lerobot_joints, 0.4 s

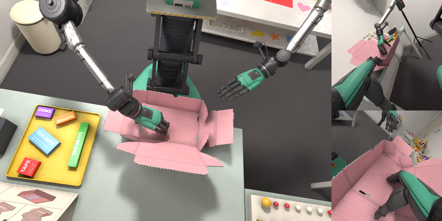R joints 53 42 -71 86 91 -52 -56, 465 -91 776, 1 1 -100, 10 100 1, 94, tips 15 -10 124, 20 99 126, 4 99 124, -13 105 121, -28 103 103. L joints -55 80 16 122 136 -21 -92, 313 233 815, 16 -27 -95, -47 82 -31, 96, tips 15 37 107, 21 -130 107, 4 -130 108, -12 -130 105, -31 -125 84. Torso joints 284. Base. Camera 756 -100 1524, -43 8 -90, -3 99 10
{"right_j1.pos": 53.1, "right_j2.pos": 41.6, "right_j3.pos": -71.4, "right_j4.pos": 86.0, "right_j5.pos": 91.3, "right_j6.pos": -51.7, "right_j7.pos": -56.0, "right_grip.pos": 98, "right_thumb_x.pos": 15.4, "right_thumb_y.pos": -9.7, "right_thumb_z.pos": 123.8, "right_index_x.pos": 20.4, "right_index_y.pos": 99.1, "right_index_z.pos": 126.2, "right_middle_x.pos": 4.0, "right_middle_y.pos": 99.4, "right_middle_z.pos": 124.4, "right_ring_x.pos": -12.7, "right_ring_y.pos": 105.3, "right_ring_z.pos": 121.4, "right_little_x.pos": -28.1, "right_little_y.pos": 103.3, "right_little_z.pos": 102.9, "left_j1.pos": -55.2, "left_j2.pos": 80.0, "left_j3.pos": 16.3, "left_j4.pos": 121.9, "left_j5.pos": 136.2, "left_j6.pos": -20.7, "left_j7.pos": -92.5, "left_grip.pos": 100, "left_thumb_x.pos": 15.4, "left_thumb_y.pos": 36.6, "left_thumb_z.pos": 106.5, "left_index_x.pos": 20.9, "left_index_y.pos": -129.9, "left_index_z.pos": 107.1, "left_middle_x.pos": 3.9, "left_middle_y.pos": -130.2, "left_middle_z.pos": 108.1, "left_ring_x.pos": -12.3, "left_ring_y.pos": -130.4, "left_ring_z.pos": 104.7, "left_little_x.pos": -30.6, "left_little_y.pos": -124.8, "left_little_z.pos": 83.7, "t1.pos": 283.7, "forward.pos": 0.0, "left.pos": 0.0, "turn_left.pos": 0.0}

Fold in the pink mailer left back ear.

{"right_j1.pos": 53.5, "right_j2.pos": 41.1, "right_j3.pos": -72.0, "right_j4.pos": 85.4, "right_j5.pos": 90.5, "right_j6.pos": -52.2, "right_j7.pos": -55.4, "right_grip.pos": 100, "right_thumb_x.pos": 15.3, "right_thumb_y.pos": -9.9, "right_thumb_z.pos": 124.0, "right_index_x.pos": 20.8, "right_index_y.pos": 102.9, "right_index_z.pos": 124.5, "right_middle_x.pos": 3.7, "right_middle_y.pos": 104.6, "right_middle_z.pos": 125.1, "right_ring_x.pos": -12.8, "right_ring_y.pos": 105.9, "right_ring_z.pos": 121.6, "right_little_x.pos": -28.3, "right_little_y.pos": 103.6, "right_little_z.pos": 102.7, "left_j1.pos": -65.5, "left_j2.pos": 75.3, "left_j3.pos": 26.2, "left_j4.pos": 126.1, "left_j5.pos": 124.2, "left_j6.pos": -20.9, "left_j7.pos": -82.7, "left_grip.pos": 100, "left_thumb_x.pos": 15.4, "left_thumb_y.pos": 36.8, "left_thumb_z.pos": 106.4, "left_index_x.pos": 20.8, "left_index_y.pos": -129.9, "left_index_z.pos": 107.1, "left_middle_x.pos": 3.7, "left_middle_y.pos": -131.0, "left_middle_z.pos": 108.4, "left_ring_x.pos": -12.2, "left_ring_y.pos": -130.6, "left_ring_z.pos": 104.6, "left_little_x.pos": -30.5, "left_little_y.pos": -125.6, "left_little_z.pos": 82.9, "t1.pos": 282.4, "forward.pos": -0.1, "left.pos": 0.1, "turn_left.pos": 0.0}
